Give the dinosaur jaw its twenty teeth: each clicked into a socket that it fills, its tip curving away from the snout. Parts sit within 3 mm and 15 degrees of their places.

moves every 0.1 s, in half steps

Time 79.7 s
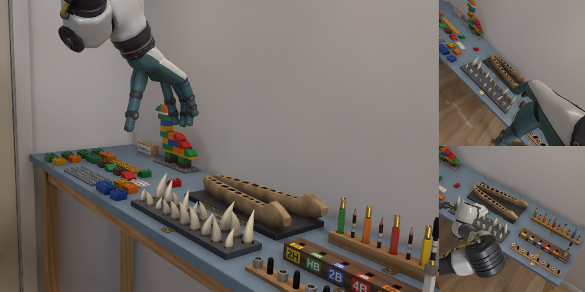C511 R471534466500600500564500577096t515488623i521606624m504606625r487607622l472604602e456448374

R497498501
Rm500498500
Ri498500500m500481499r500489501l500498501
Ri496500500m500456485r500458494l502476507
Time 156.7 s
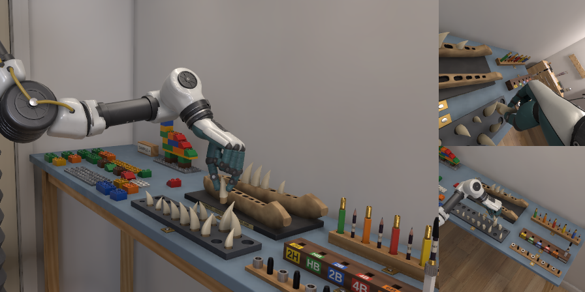C511 R505569496499598479596495472002t515534624i516557625m507544565r490541557l478541552e411533475

R522488631500428500500
R521496633501422498500
R521504630501424498500
R518508633501426498500
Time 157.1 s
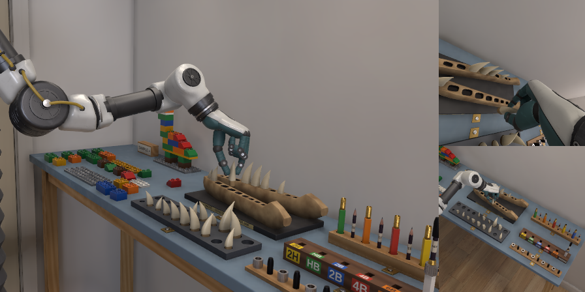C511 R510568522509598480597495523002t515534624i516557625m507544563r490542556l478542551e412533489

R517512632501434498500
R515512631503444499500
R512510614503460499500
R508508592501474498500
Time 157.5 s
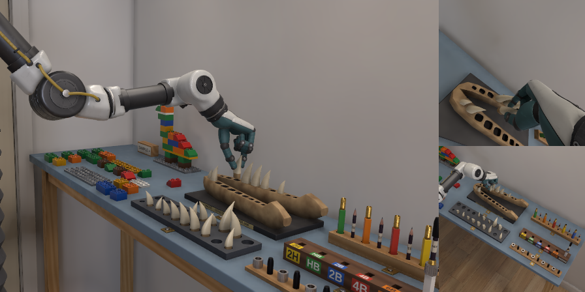C511 R514571548516598486581495558002t515534624i516557625m507544563r490542556l478542551e416528505

R502508564
R500508539501496498500
R498508518
R497504505
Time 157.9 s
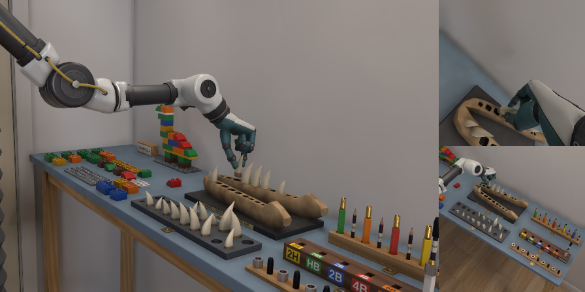C511 R515573558518598487578494562002t515534624i516557625m507544563r490542556l478542551e417524512

R497500501
hold
R497498501
hold
hold
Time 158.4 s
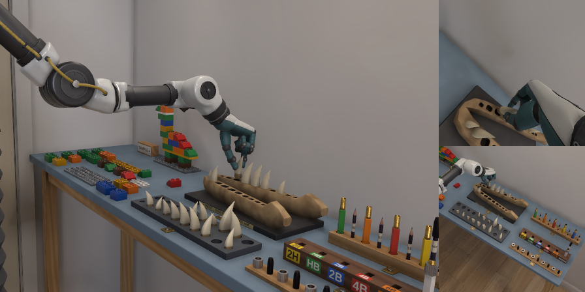C511 R515574558518598487578494562002t515534624i516557625m507544563r490542556l478542551e417524512

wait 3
R497494498
hold
hold
R496496499
hold
hold
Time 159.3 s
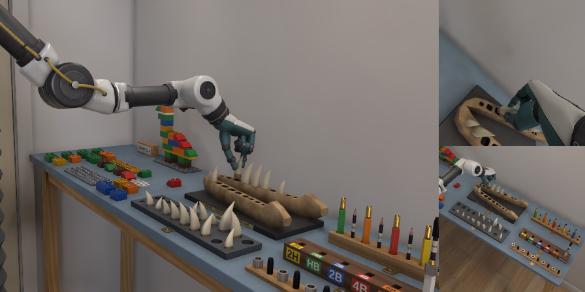C511 R515574557518598487578494562002t515534624i516557625m507544563r490542556l478542551e417524512

R496496502497502501500
R495498504496504502500
R495502504496502502500
R497504501
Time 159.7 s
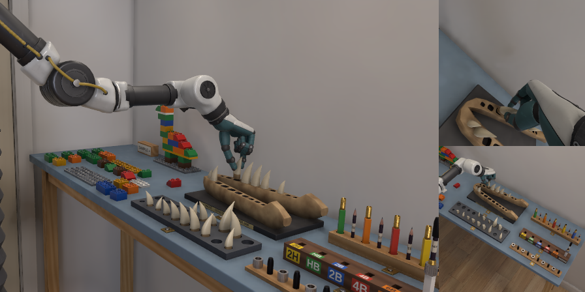C511 R515575558516597485579497561002t515534624i516557625m507544563r490542556l478542551e417523513

R498506499
R498508499
hold
hold
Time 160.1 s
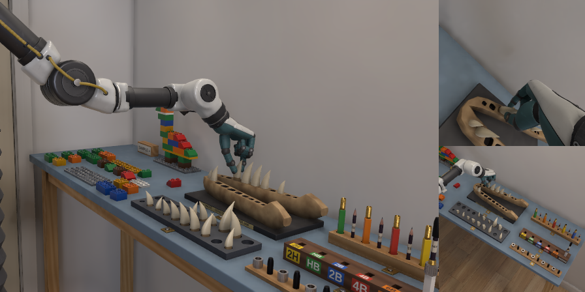C511 R515577558516597485579497561002t515534624i516557625m507544563r490542556l478542551e418523514

Rt502512496i502490497m500501499r500501500
hold
hold
R496508499500506500500t502521492i503480491m500499501r500500501l500500501
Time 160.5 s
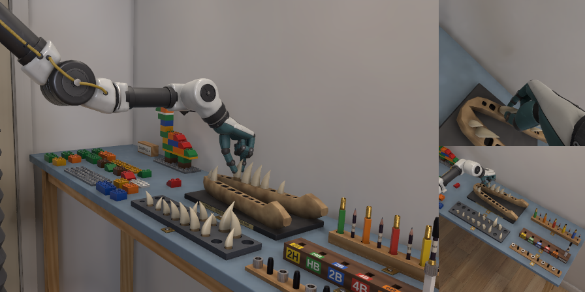C511 R515577558516597485579497561002t516535624i516558626m507545562r490543556l478542551e418523514

R494520498500510500500t504533484i506467482m500499502
R491528499t505538479i508463477m500500501
R489530498i508463477r500501499l501500499
R486542495m500501499
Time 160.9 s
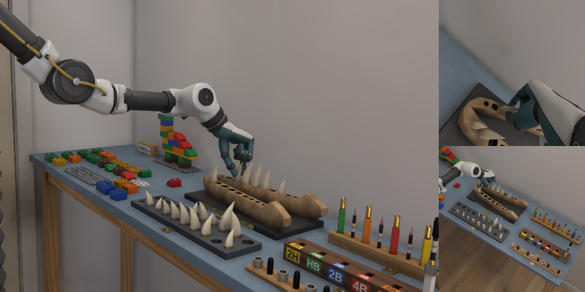C511 R515579558517597485581495558000t514536623i516557625m507545564r490543557l478542551e417522515

R484550492
R484550492t506536481i509462477
R486546493
R492530497
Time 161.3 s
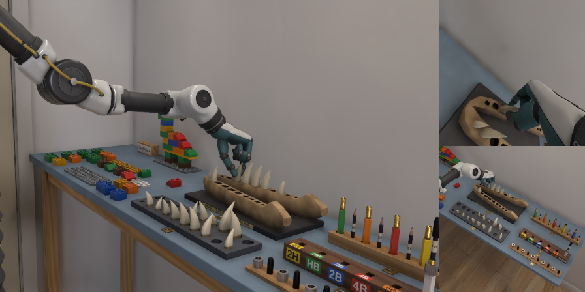C511 R514579557519597485581493558000t514538622i516559625m507545563r490543556l478542551e417523515

R496510499
R499498502
R499488502
R499486502
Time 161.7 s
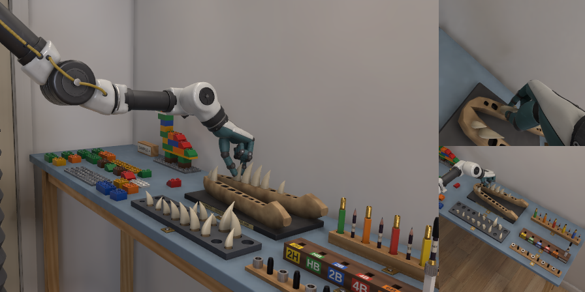C511 R515579557515598484582497558000t515537623i516558625m507545563r490543556l478542551e417523515

hold
Rt504534483i507465481
Rt505537479i508462477
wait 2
R496488502t502520492i504479491
R497486501t499500500i500499500
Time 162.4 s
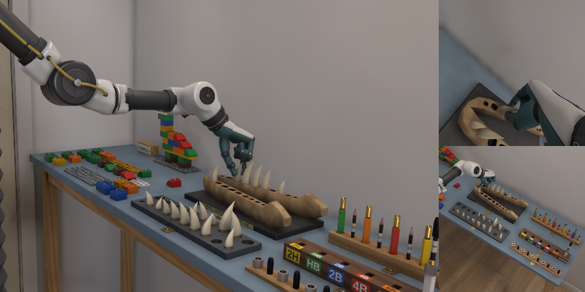C511 R515579558515598484582497558001t515536623i516558625m507545563r490543556l478542551e417523515

R497484501t500498500i500502500
R497482501t500497500i500504500
R494480498t500495500i499507500m500500502r500499502l500499501
R492472497499504502500t500495500m500498506r500500504l501497503
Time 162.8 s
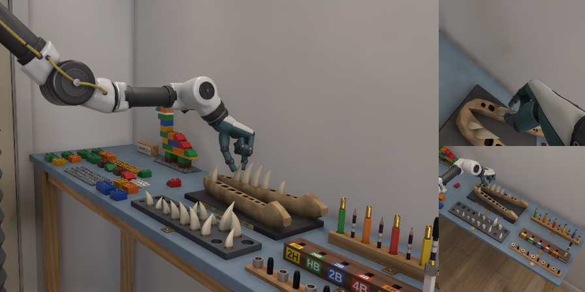C511 R514575558516597484582496558009t515531624i515563626m507545564r490542557l478541552e417523514

R480454491502510501500m500499504r500499504l500498505
R465442484502520501500t500501501i500499500m499499507r500497504l500499503
R441446465502536501500r500498504l500500502
R424458451503552502500m499500505r500499505l500500502
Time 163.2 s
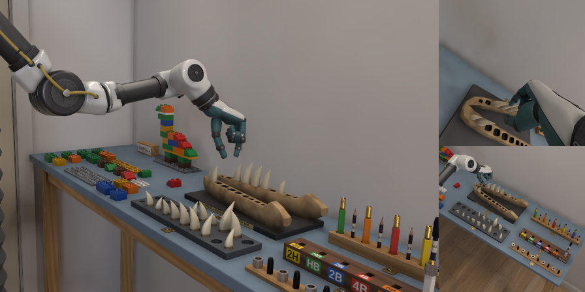C511 R507565553512598483591496542009t515530625i515564626m506543572r490540563l478539556e412528511

R416480438506566502500m500500502
R421498432506574502500m500500502l501500502
R429516430506578502500
R436524430504576501500l500500502
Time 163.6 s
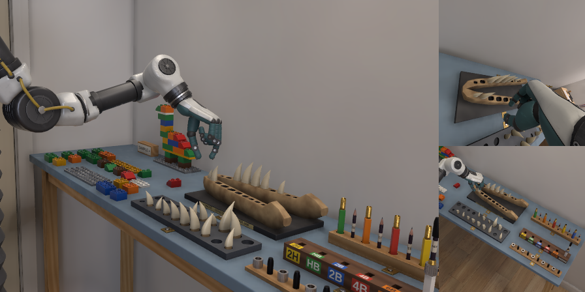C511 R492565540503599485600495493008t515531625i515563626m506543574r490540566l479539558e401536506

R438532427504576501500l500500502
R438536424504574498500
R437544419504570498500
R438550417502562497500
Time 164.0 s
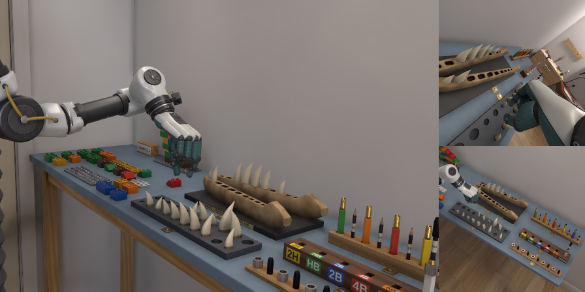C511 R480573525498599488585495447008t515531625i515563626m506543574r490540566l479539560e394541501

R447550428501544498500
R459542446500524500500
R475530469500510500500
R488520485
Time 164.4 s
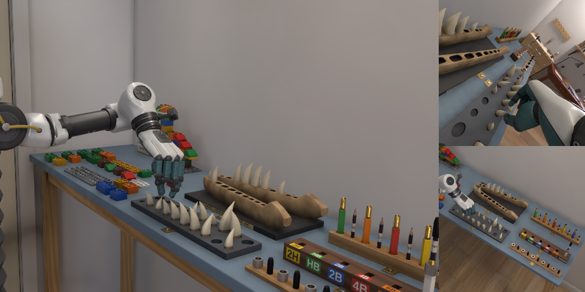C511 R473582515497599489575495434008t515531625i515563626m506543574r490540566l479539560e388544493

hold
R497502501
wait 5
R499498502
R501498503
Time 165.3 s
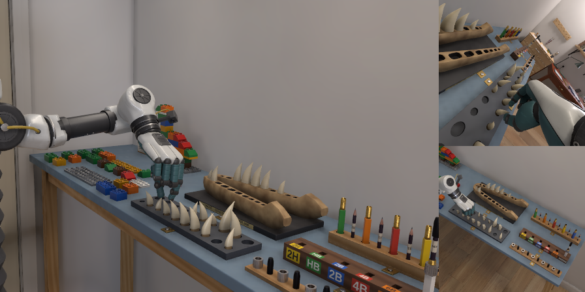C511 R473583515497599489575495434008t515531625i515563626m506543574r490540566l479539560e388544493

hold
hold
hold
R497508501
R497520501500502500500
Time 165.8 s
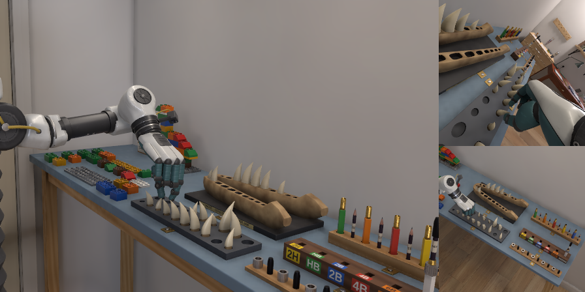C511 R473583515497599489575495434008t515531625i515563626m506543574r490540566l479539560e388544493

R497528501
R497528501t500506500i501494500
R497520501
R497512501t500506500i501494500
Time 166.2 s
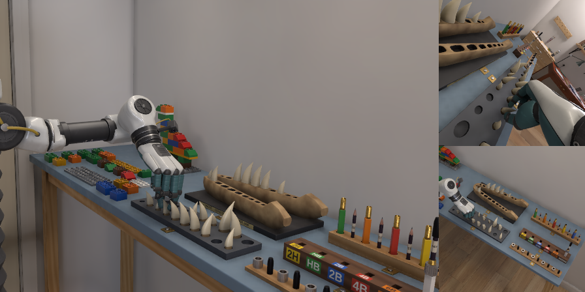C511 R473589515497599489575495434002t515535625i516559626m506543574r490540566l479539560e387544493

Rt500506500i500494500
Rt500504499i500496499
Rt501507497i501493497m500500497r500500498l500500498
Rr500500497l501500497
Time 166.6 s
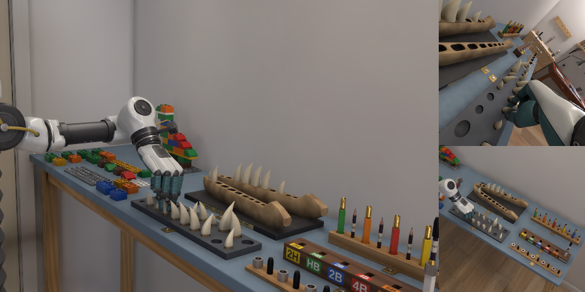C511 R473590515497599489575495434000t515536625i516557626m506544573r490540565l479539559e387544493

Rm500500497
Rt501506498m500500497r500500497l501500497
R499494502
R499478502i501495498m500500497r500500497l500500498
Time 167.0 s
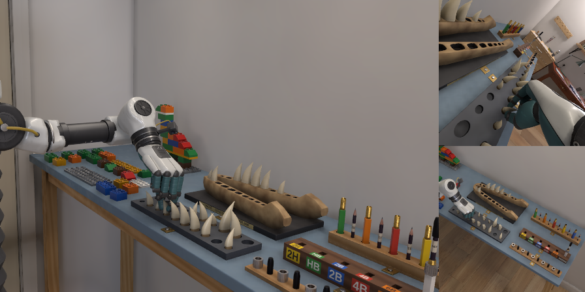C511 R473589515497599489575495434000t515536624i516557625m506544569r490540561l479539555e387544493

R502458501500498500500
R516438501498490499500
R535430502498476499500m500500498r500501499l500501499
R560434504500452500500
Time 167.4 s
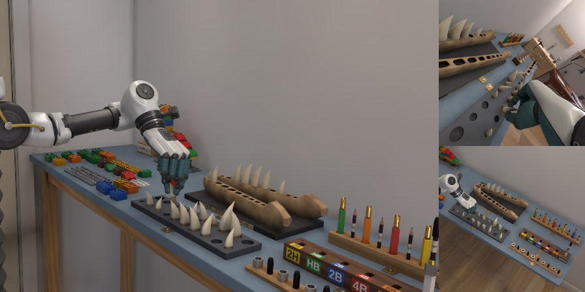C511 R477578515498599488582495442000t515536624i516557625m506544567r490540560l479540554e390543492

R578446507500430500500
R582462507500418500500
R579476505500416500500
R574486504501418498500
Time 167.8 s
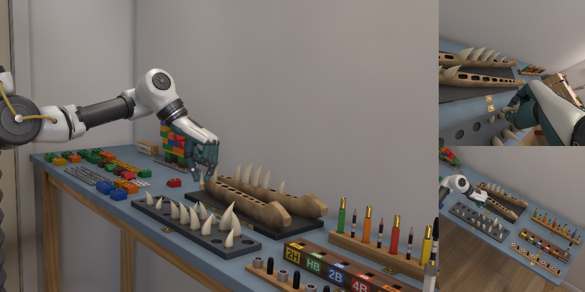C511 R494572516504599488600496493000t515536624i516557625m506544566r490541559l479540554e400540482

R572492505501420498500
R573498506501420498500
R579502505503422499500
R583506503503432499500
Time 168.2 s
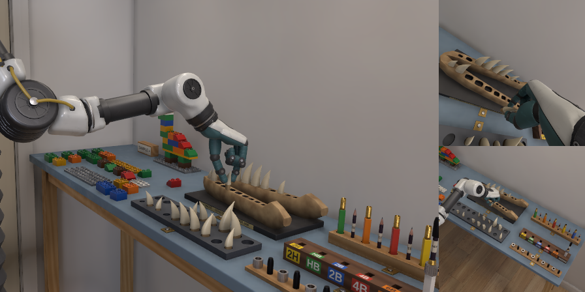C511 R510572517509599492589496545000t515536624i516557625m506544566r490541559l479540554e411533473

R583510503503448499500
R564512502501468498500
R539510502501486498500
R514508500501496498500
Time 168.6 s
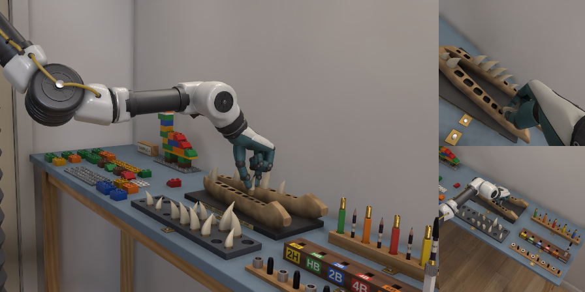C511 R522575518510599495578495562000t515536624i516557625m506544566r490541559l479540554e422525478

R503506499
hold
R497500501
hold
hold
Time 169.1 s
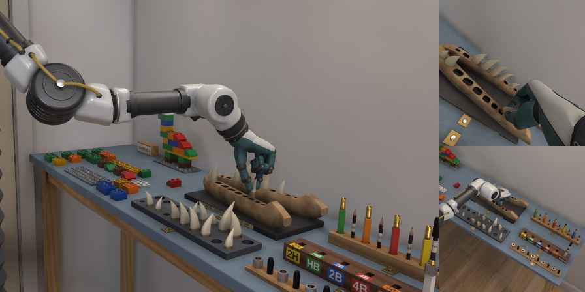C511 R522576517511599495578495562000t515536624i516557625m506544566r490541559l479540554e422525479

hold
hold
hold
R496494499
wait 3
R496496499500498500500
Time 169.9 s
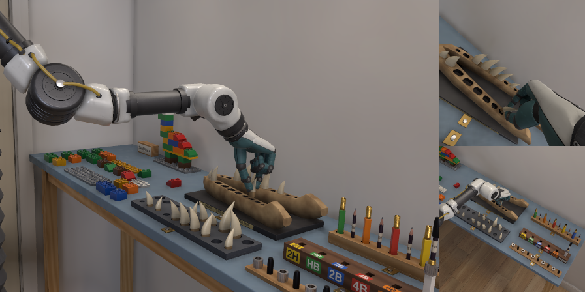C511 R522576517511599495578495562000t515536624i516557625m506544566r490541559l479540554e422525479

R494498498499496502500
R494500498
R497502498
R497506501
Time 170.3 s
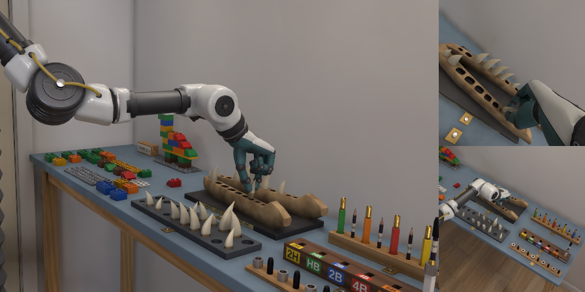C511 R521577517510599495577496563000t515536624i516557625m506544566r490541559l479540554e423525478

R497508501
R497506501
hold
hold
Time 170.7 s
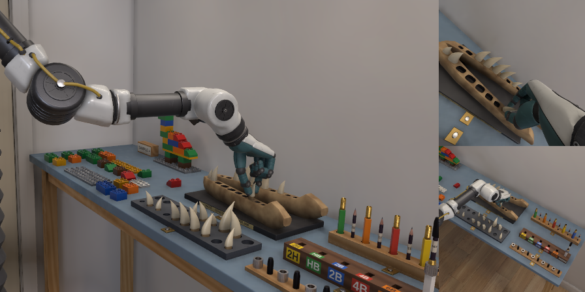C511 R521579517510599495577496563000t515536624i516558625m506544566r490541559l479540554e423525479

hold
R496506499498508499500t502515495i502486495m500500501
R494518498498514499500t503526489i504475489r499501500
R491530499500512500500t505536482i507466481m500500499r499501499l500501499
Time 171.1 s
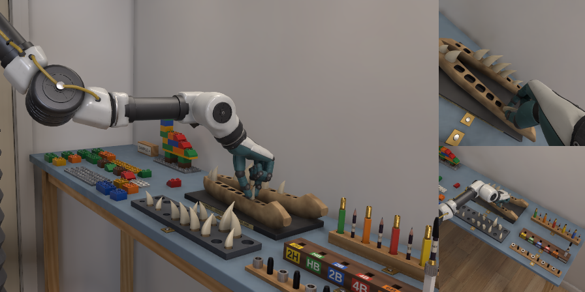C511 R521580517510599494581495559000t515538624i517557625m506544567r490541559l479540554e422526480

R491532496i507465480m500500497r500501498l500501498
R486542493r500501498
R484550492t505534482m500501498r500501498
R483550493m500501498l500500499
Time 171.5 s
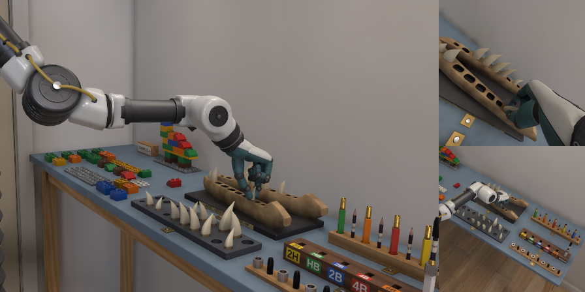C511 R521581517513599495581492558000t514540623i516558625m506545564r490542557l478541552e421526481

R486546493
R491528496
R496510499
R497498501
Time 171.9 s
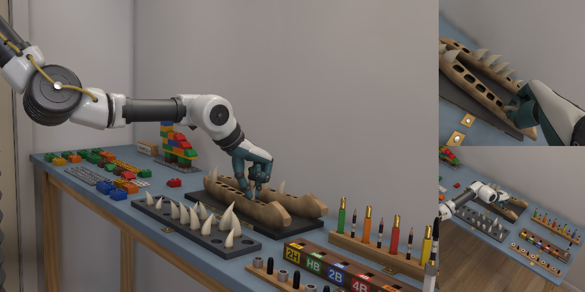C511 R521581517511599495581494558000t514540623i516558625m506545563r490543556l478541551e421526481

R499488502
R499486502
hold
hold
R497486501t504527488i505473487
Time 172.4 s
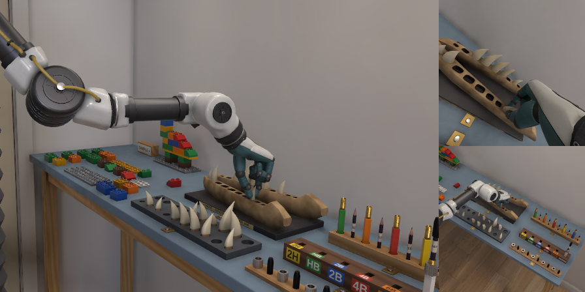C511 R521581517509599494581496558000t514539624i516557625m506545563r490543556l478541551e421526481

Rt501509497i501490497
R497484501t500499500i500501500
R496482499t500497500i500503500
R491476503t500496499i500505499
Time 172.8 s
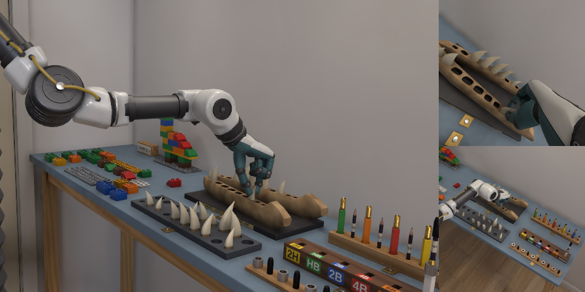C511 R521578517510599494581495558001t514536624i516559625m506545563r490543556l478541551e421526480

R482478509500506500500t500493500i499506500m500499505r500499502l500499501
R458478515498520499500i499504500m500499504r500498507l501498505
R436482517497538501500t501496501m500499507l500499504
R422486505496556499500r500499503l501499503
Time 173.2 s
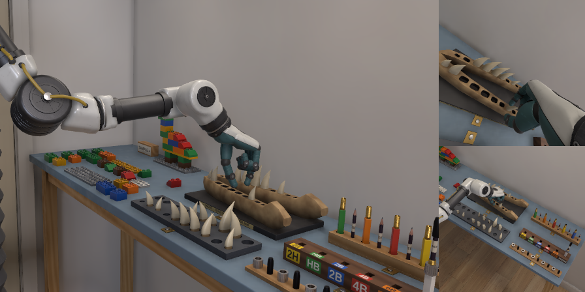C511 R512575520509599491590496543009t515530624i515565625m507543569r490540563l478540555e416531478

R422490491494570498500m500500504r500500502l500500502
R427496480494578498500m500501503r500500502
R435500475494578498500m500500502l500500502
R439504473493578500500m500500502r500500502
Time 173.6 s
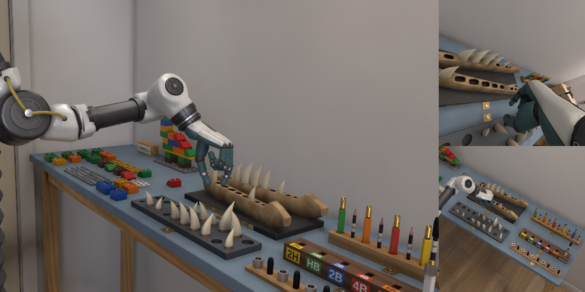C511 R498574515504599485600495492010t515529624i515565625m507544572r490540565l478539558e404538482

R439508473492576502500m500500502l501500502
R434512472493574503500
R430516472493570503500
R432522476495554504500l500500501
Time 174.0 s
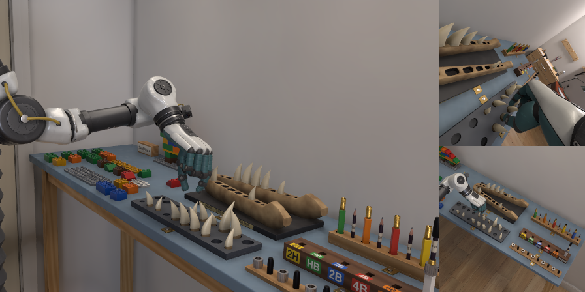C511 R485577510495598481584494447010t515529624i515565625m507544574r490540566l479539559e399540489

R437528482495538504500
R457526488498520503500
R477518494
R491508499
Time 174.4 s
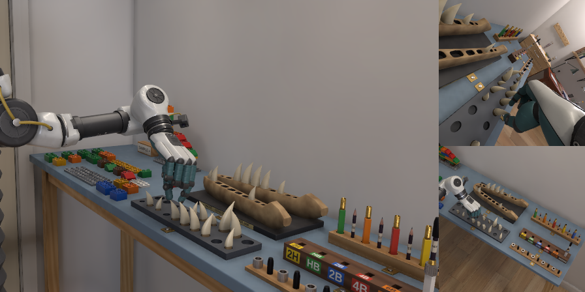C511 R478582507491598481577495436010t515529624i515565625m507544574r490540566l478539560e395542490

hold
R499498502
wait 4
R499498502
hold
hold
R499496502
hold
